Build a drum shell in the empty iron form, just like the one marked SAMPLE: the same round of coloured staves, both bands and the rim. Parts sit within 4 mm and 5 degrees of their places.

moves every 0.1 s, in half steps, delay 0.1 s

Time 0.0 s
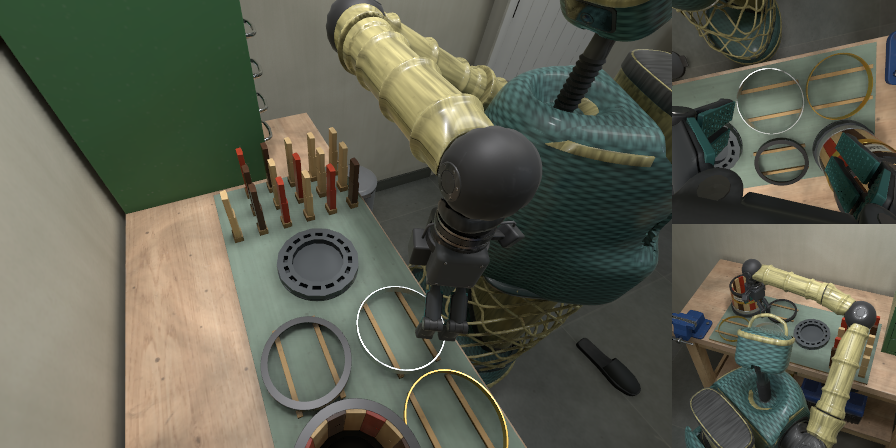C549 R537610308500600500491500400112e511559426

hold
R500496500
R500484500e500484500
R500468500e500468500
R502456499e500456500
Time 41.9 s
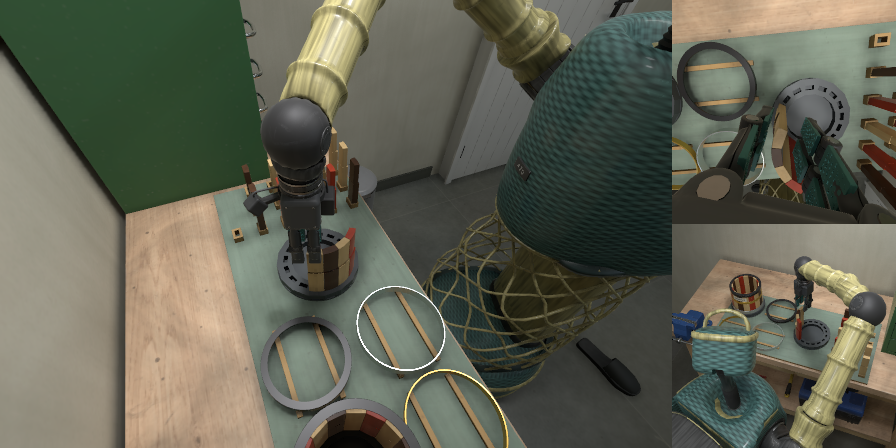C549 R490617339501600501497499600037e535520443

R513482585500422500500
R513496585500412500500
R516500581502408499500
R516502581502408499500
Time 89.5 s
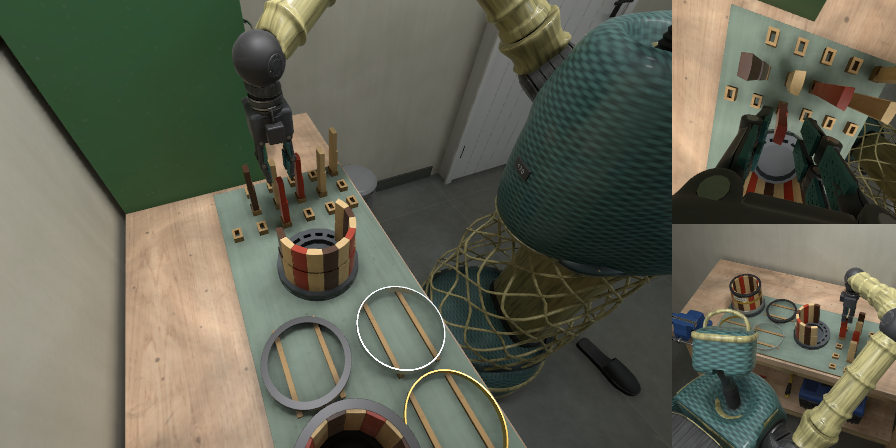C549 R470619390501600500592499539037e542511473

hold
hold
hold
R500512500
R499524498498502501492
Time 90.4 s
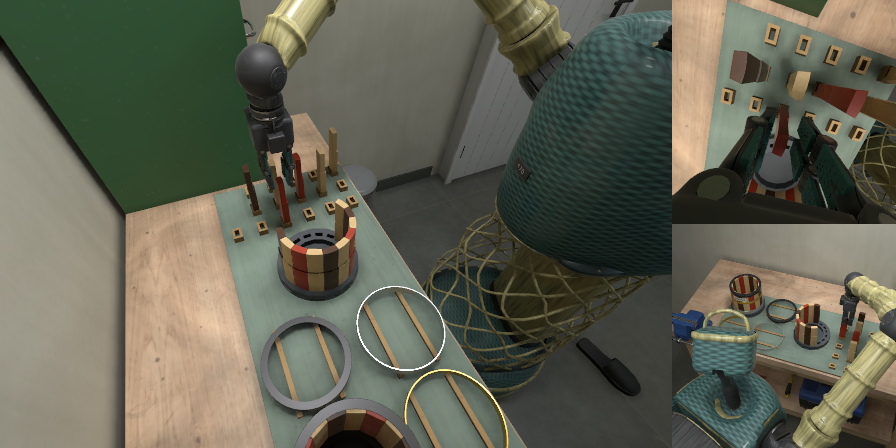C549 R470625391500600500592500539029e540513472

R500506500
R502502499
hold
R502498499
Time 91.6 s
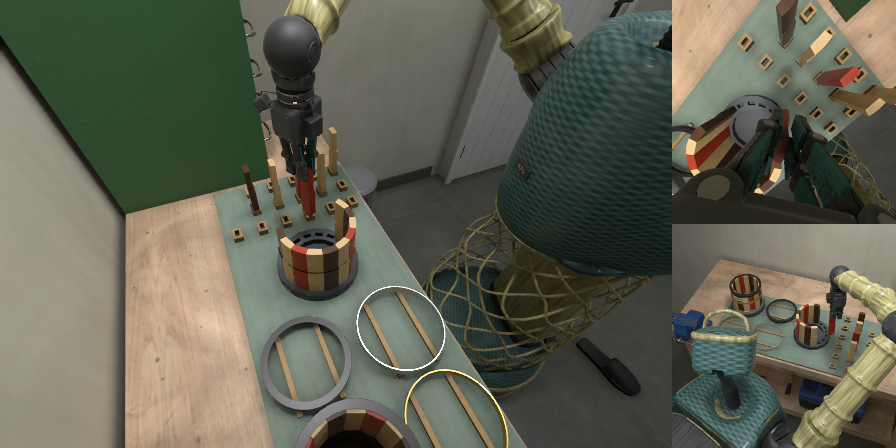C549 R487611381499600501558500581013e544508476

R550540471499464498500
R522544487499488498500
R507530496
hold
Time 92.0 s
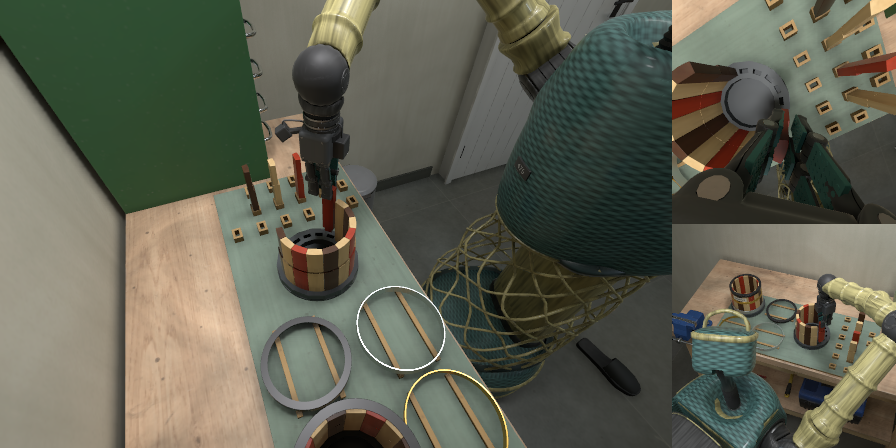C549 R496619375500600500538500593013e542511475

hold
hold
R499500498
R501500495
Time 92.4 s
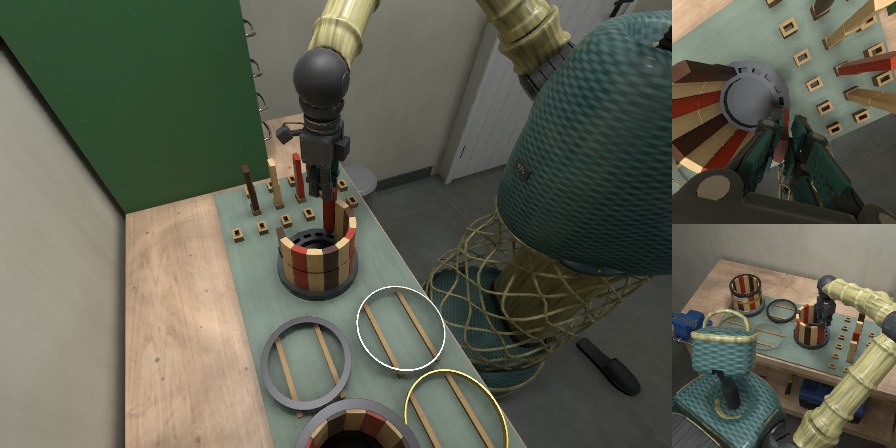C549 R496619375500600500538500592013e541511475

R505500492
R507502491
hold
R501504497
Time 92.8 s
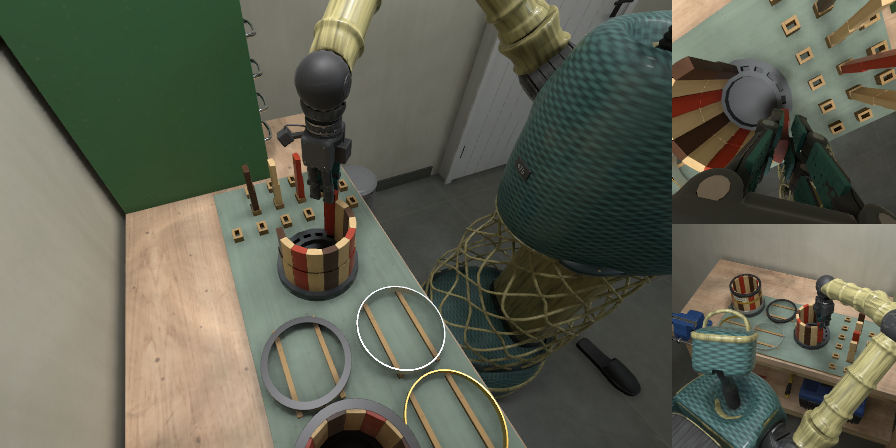C549 R497620374500600500538500592013e541511474

R500506500
R500506500
R500508500
R500510500
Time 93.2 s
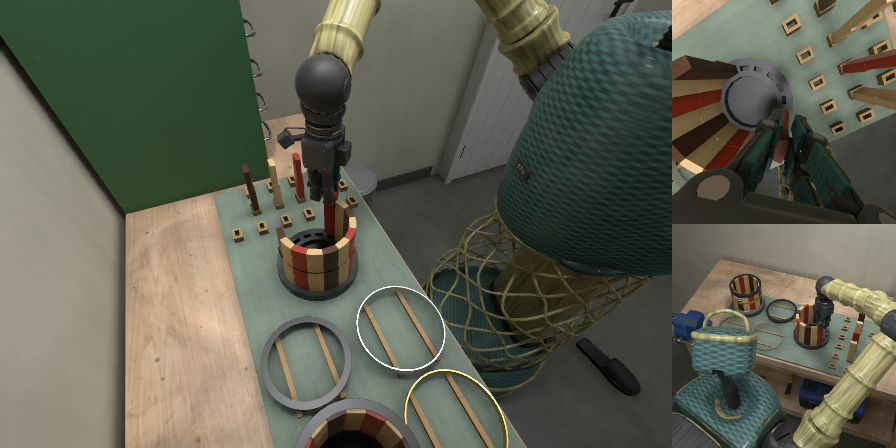C549 R497621374500600500538500592013e541512473

R500510500
R500510500
R502510499
R502510499
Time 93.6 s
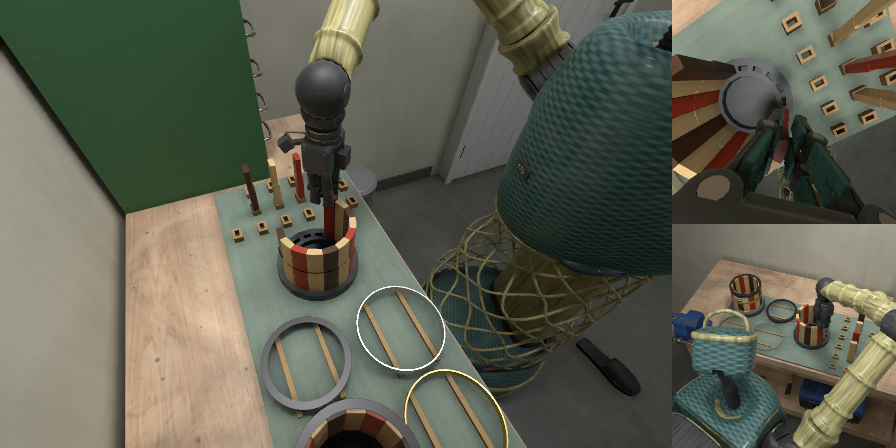C549 R496624374500600500538500592013e540513473

R500508500
R500506500
hold
hold
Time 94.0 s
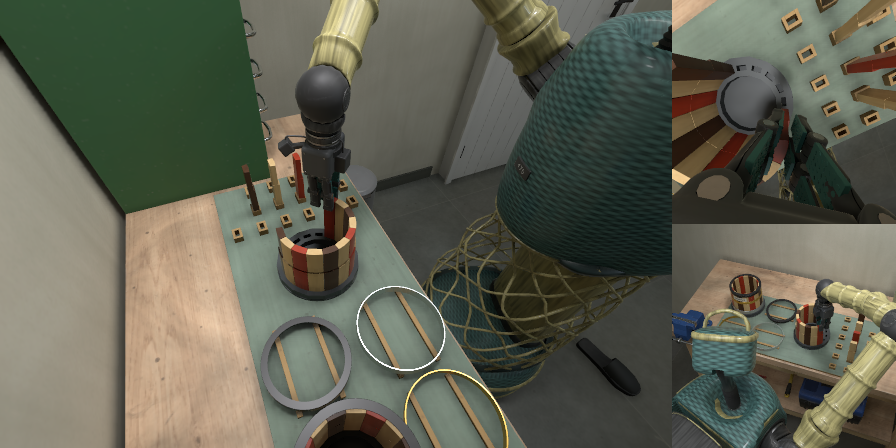C549 R496625374500600500538500592013e539513472

hold
R502502499500500500514
hold
hold
hold
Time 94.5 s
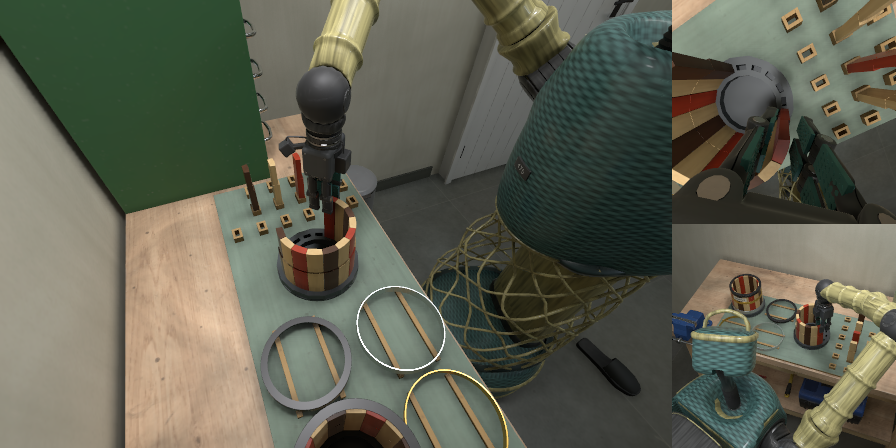C549 R497626374500600500538500592027e539513472

R500496500500500500510
R500474500
R498448501
R497438530500512500500
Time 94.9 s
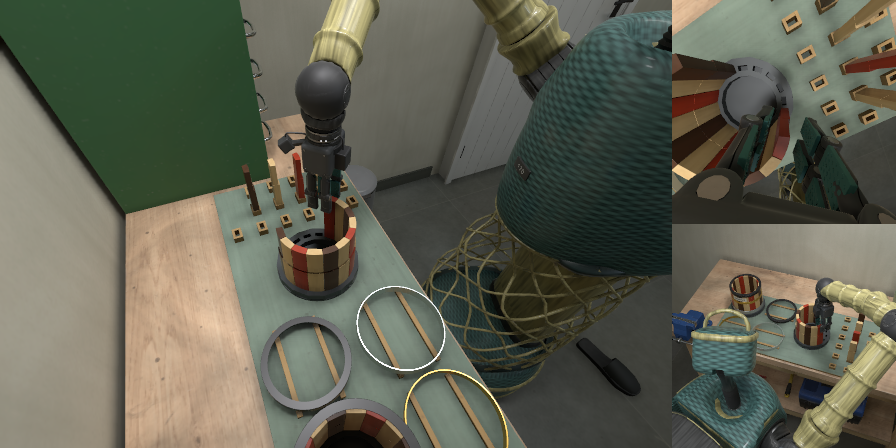C549 R496622374500600500538500592037e540513473

R493448567500528500500
R489468595500546500500
R488488605500558500500
R487498608502562499500
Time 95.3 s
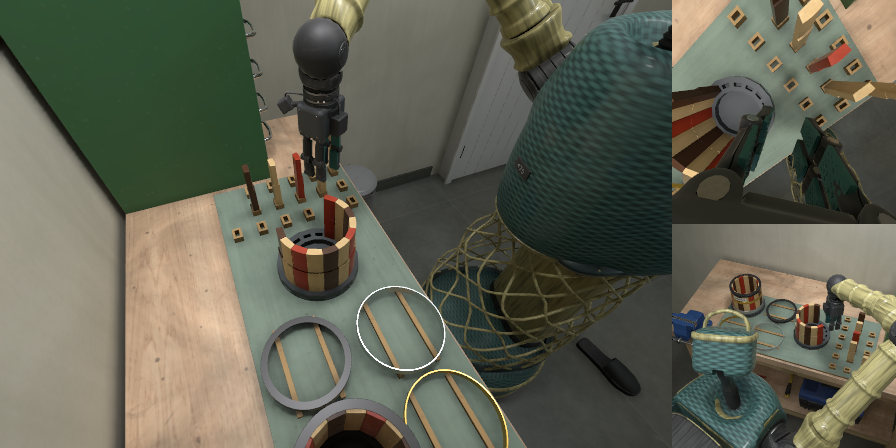C549 R495613389500600500560501580037e548507483

R489502607502562499500
R488508598500554500500
R490514585500544500500e532486535
R493522562502528499500
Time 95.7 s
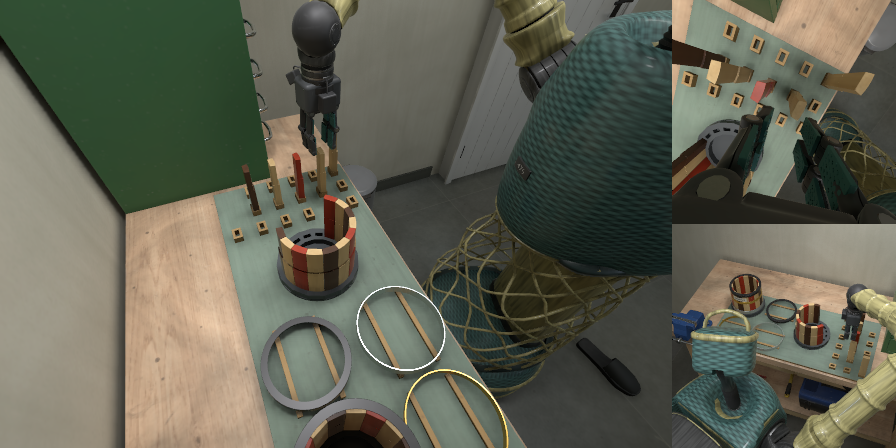C549 R492614411500600499588500548037e557502496

R496528537502512499500
R499524517
hold
R501500502
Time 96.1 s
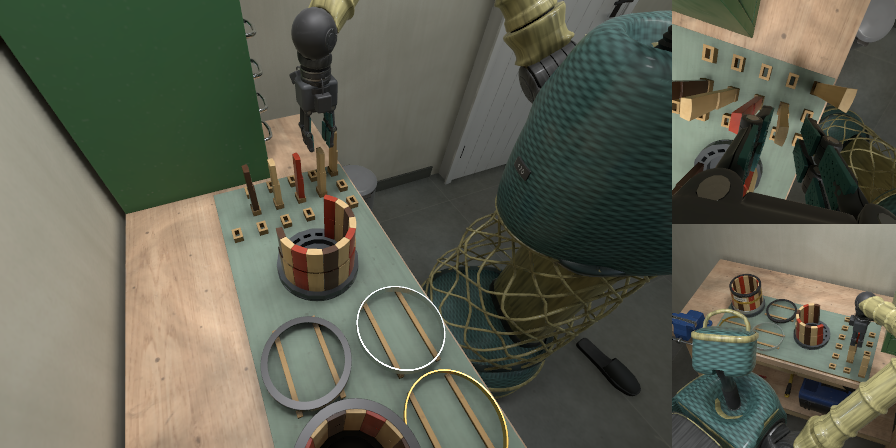C549 R491618418500600499592500539037e559503500

hold
hold
hold
R500512500501502502500
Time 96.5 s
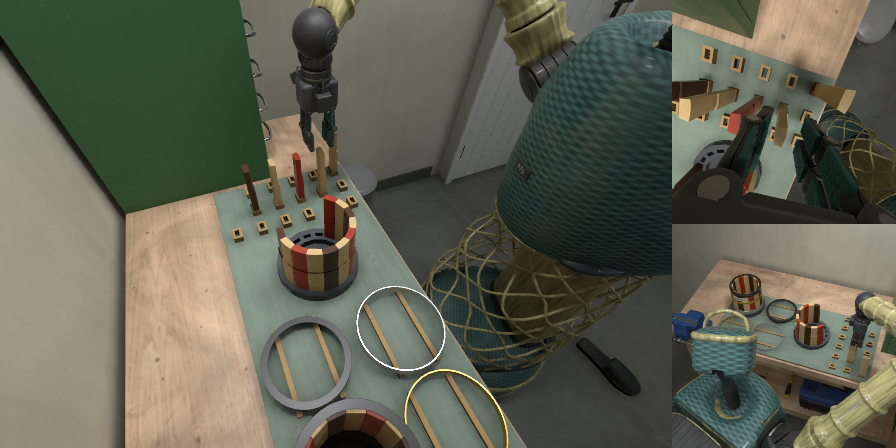C549 R492619419500600500592500540037e559502500

R502524499501502502492
R502532499
R501532497
R502522499
